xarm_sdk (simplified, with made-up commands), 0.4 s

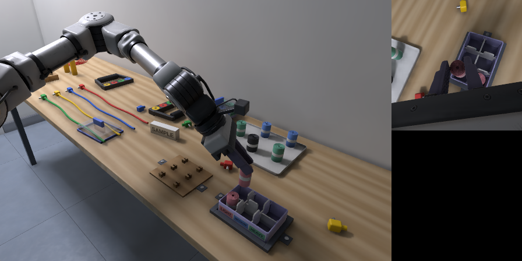R 546 -489 121, 23 -62 -75, -94 -35 0, 26. Base. Camera 66 -637 499, 74 44 -51, 52 -85 1
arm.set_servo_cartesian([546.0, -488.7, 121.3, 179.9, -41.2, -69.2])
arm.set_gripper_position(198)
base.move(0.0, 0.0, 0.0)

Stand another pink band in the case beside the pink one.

arm.set_servo_cartesian([545.8, -488.3, 112.3, 179.8, -41.2, -69.2])
arm.set_gripper_position(2)
base.move(-0.2, 0.0, 0.0)
